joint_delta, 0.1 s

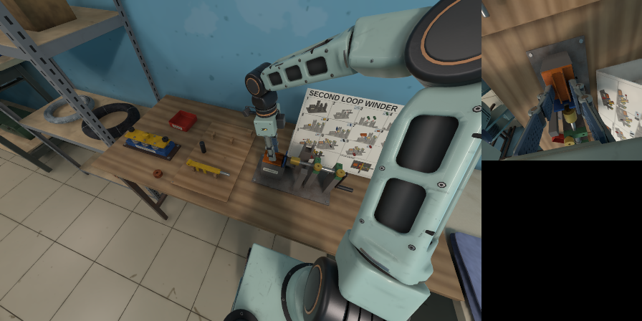R joints 5 36 51 104 -42 69 -26, 432 190 127, 1 -26 -97, 100 1 1, 34. Torso joints 344. Base. Camera -11 160 641, 56 21 -80, 34 -94 0

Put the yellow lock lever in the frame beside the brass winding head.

R501498501499502502498499 B500500500
